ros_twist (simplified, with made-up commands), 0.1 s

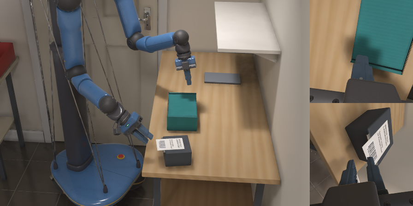R 512 -353 95, 75 15 -65, 62 20 76, 22. L 540 60 162, 27 -12 -96, -91 -36 -21, 0. Base. Camera 1170 -1711 1241, -35 77 -54, 91 42 0

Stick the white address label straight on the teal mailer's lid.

right_twist: {linear: {x: 0.007, y: -0.019, z: 0.000}, angular: {x: -0.13, y: -0.11, z: 0.13}}
right_gripper: {position: 0.022}
left_twist: {linear: {x: 0.000, y: 0.000, z: 0.000}, angular: {x: 0.00, y: 0.00, z: 0.00}}
left_gripper: {position: 0.000}
cmd_vel: {linear: {x: 0.000, y: 0.000}, angular: {z: 0.00}}
